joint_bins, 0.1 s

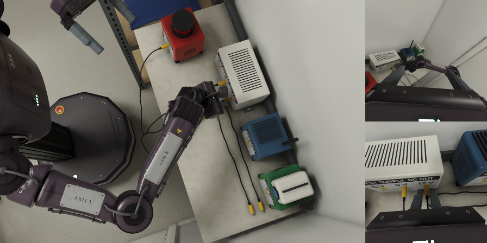R joints 72 37 -78 88 -54 -41 -61, 668 -137 57, 65 3 -76, 4 -100 0, 19. L joints 102 49 -46 130 -67 6 -26, 403 -8 458, 48 -77 -42, -67 -63 39, 110. Torso joints 676. Camera 456 -347 1082, 5 17 -98, 96 -28 0

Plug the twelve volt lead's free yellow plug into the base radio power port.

129 137 130 139 126 136 122 45 128 128 128 128 128 128 128 255 128
